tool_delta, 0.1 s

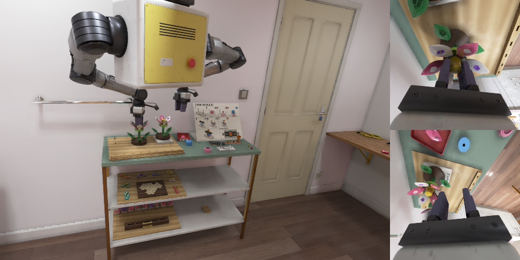R -63 321 1322, -6 99 -8, 74 -1 -67, 33. L -299 412 1277, 0 100 0, 6 0 -100, 22. Base. Camera 1280, 3 32 95, 100 -8 0

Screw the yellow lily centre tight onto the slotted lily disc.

R500501500 L500501504500500556478 B500500500
